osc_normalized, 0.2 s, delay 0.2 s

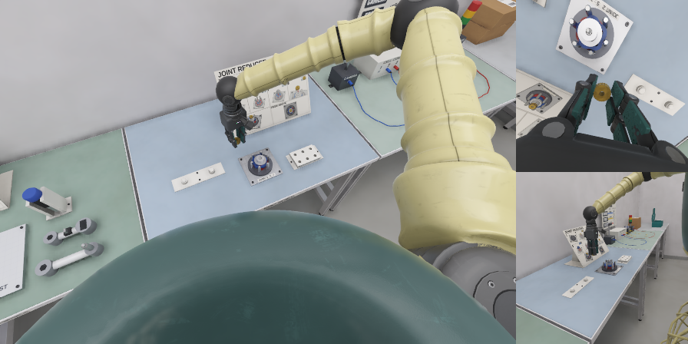R 690 -49 144, 1 -1 -100, -41 91 -1, 26. Base. Head -12 59. Camera 116 -14 852, 50 -10 -86, -21 -98 0

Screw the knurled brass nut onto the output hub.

[-0.120, -0.184, -0.039, -0.006, 0.004, 0.088, 0.68, 0.000, 0.000, 0.000, 0.000, 0.000]
